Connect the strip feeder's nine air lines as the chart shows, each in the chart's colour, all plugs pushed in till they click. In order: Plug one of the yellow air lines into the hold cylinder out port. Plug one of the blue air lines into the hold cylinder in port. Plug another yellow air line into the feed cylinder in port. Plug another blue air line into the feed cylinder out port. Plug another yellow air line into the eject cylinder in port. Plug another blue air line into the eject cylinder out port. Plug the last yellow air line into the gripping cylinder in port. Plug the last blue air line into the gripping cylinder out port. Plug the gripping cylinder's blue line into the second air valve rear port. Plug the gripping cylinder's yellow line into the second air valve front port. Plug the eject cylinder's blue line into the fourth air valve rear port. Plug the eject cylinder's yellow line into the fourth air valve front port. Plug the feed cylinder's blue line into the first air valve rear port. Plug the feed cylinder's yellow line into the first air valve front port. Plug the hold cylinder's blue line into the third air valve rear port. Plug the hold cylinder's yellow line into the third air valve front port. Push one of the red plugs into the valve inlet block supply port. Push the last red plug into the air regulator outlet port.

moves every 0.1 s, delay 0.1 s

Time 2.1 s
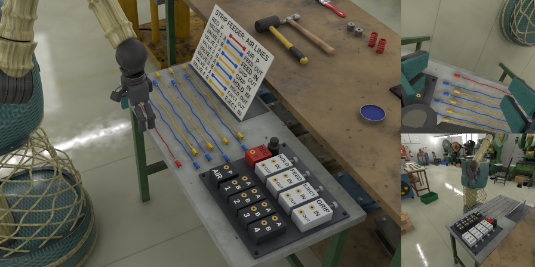C543 R455756545500600500450501587112e390627620

hold
R500498500
R500492500e500493500
R500485500e501485500
R499479501e500479500
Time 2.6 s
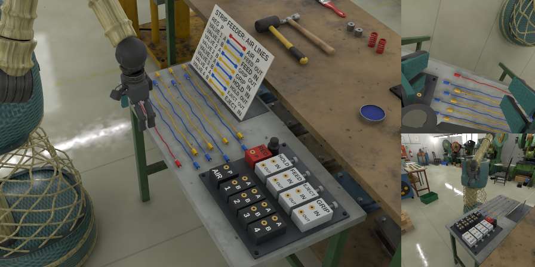C543 R455753545500600500450501587112e390626620

R499475501e497478501
R500473500e496478501
R500476500e499479500
R500480500e501479500
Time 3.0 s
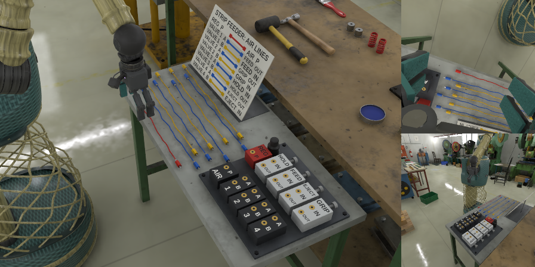C543 R455743545501600499450501587112e389617620

R500481500e501480500
R499481500e500480500
R499479501e500480500
R499479501e500479500
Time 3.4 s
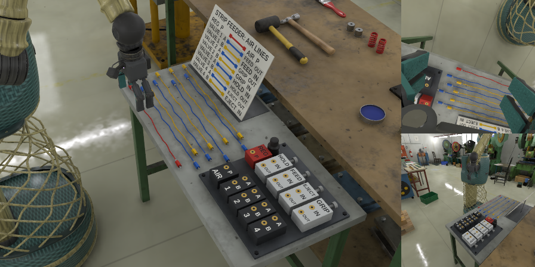C543 R455734545500600500450501587112e389608620

R500480500e501479499
R500481500e501480499
R500484500e503480499
R500490500e504484499
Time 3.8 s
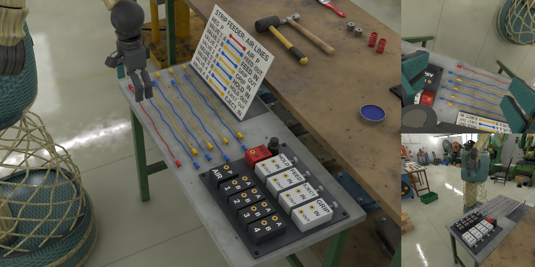C543 R455726545500600500450501587112e389599620

R500496500
hold
hold
hold
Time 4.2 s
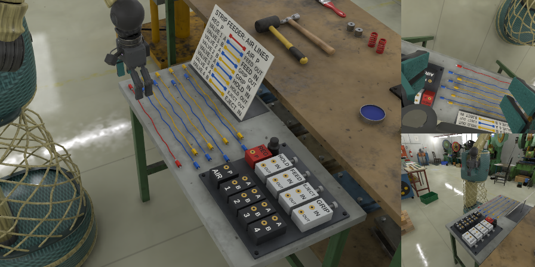C543 R455724545500600500450500587112e391595619

hold
B499500498
B497500492
B494500483
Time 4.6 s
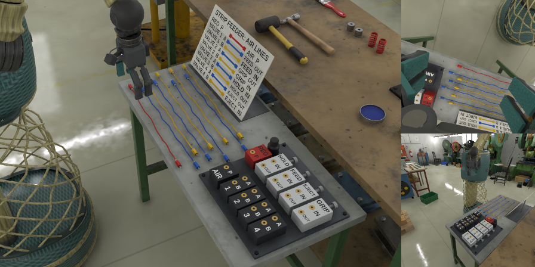C543 R455724545500600499451501587112e390596619

B491500472
B487500462
R498499499 B484501452
R498499499 B481501444
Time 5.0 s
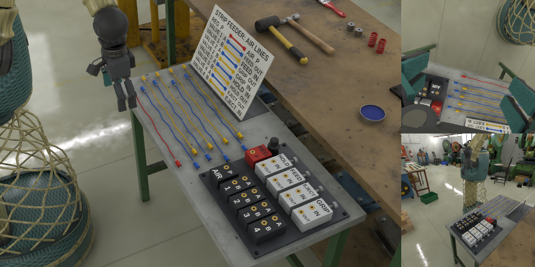C543 R444724529500600499459501591112e387596611

B478501437
R499500499 B476502431
B474502425
B473502424
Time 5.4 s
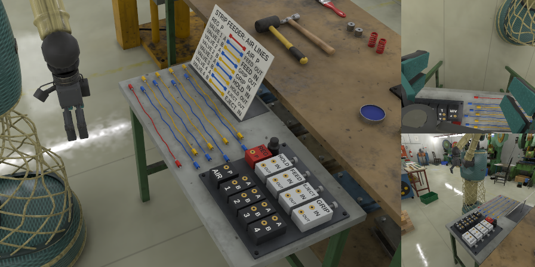C543 R415724500500600499478501598112e377595593

B473502422
B472502420
B472502421
B473502423
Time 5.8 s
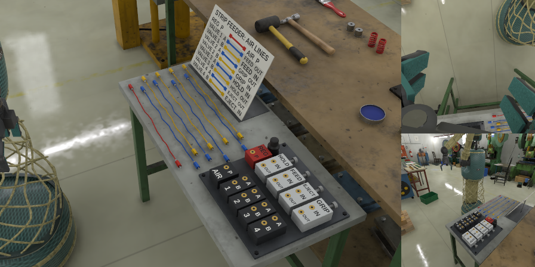C543 R375724474500600500502500600112e360595573

B475502427
B477502433
B478502439
B481501447
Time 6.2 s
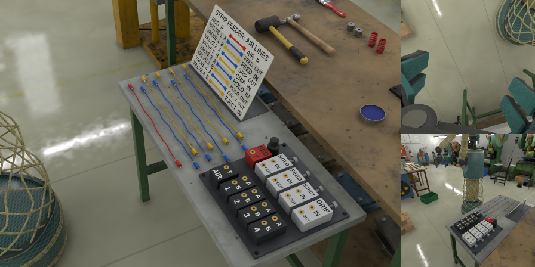C543 R334724459500600500523500597112e339595558

R500499501 B484501455
B487501463
R502500501 B491501473
R502500501 B495501484
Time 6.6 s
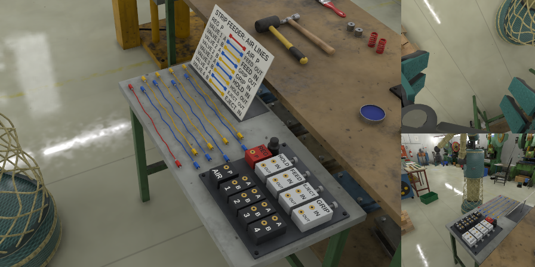C543 R308724454500600499535500594112e325595552

R503500501
B507501507
B519501521
B531501532
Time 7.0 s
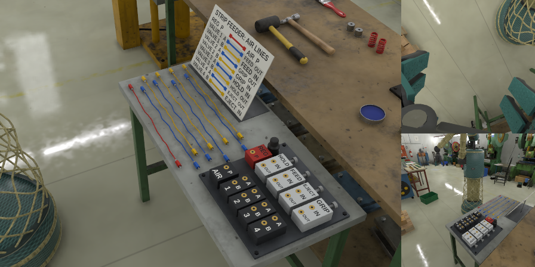C543 R310724454501600499535500594112e324595551

R505501500 B542502543
R503500500 B551503555
R503499501 B557503563
B562504568
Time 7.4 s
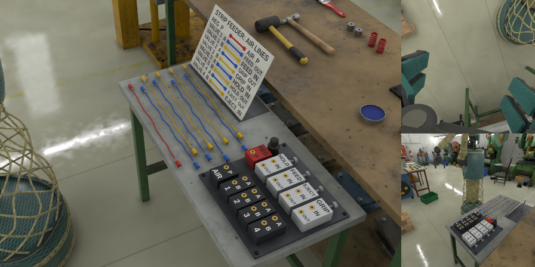C543 R352724457500600499520500598112e348595555

B564504572
R501500501 B564504571
B560504566
B553503559
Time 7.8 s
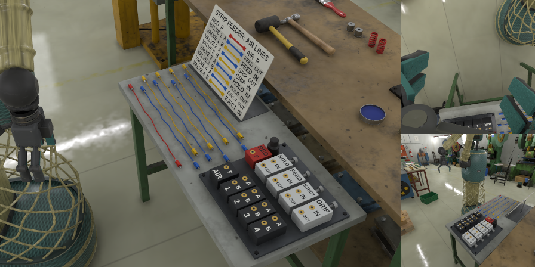C543 R410724471500600499499501600112e385596566

B544502550
B535502539
R497499500 B523501525
B511501510
